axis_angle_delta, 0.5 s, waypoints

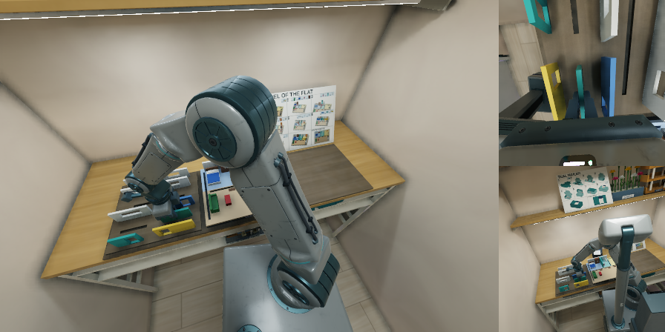R 291 398 64, 0 0 -100, 98 18 0, 8. Base. Camera 1 144 644, 65 -6 -76, -9 -100 0

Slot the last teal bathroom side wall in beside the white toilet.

position: 0.1 -0.2 2.8; rotation: 0.91 -0.31 -0.28 0.1; gripper: 0.6
base: 0.0 0.0 0.0
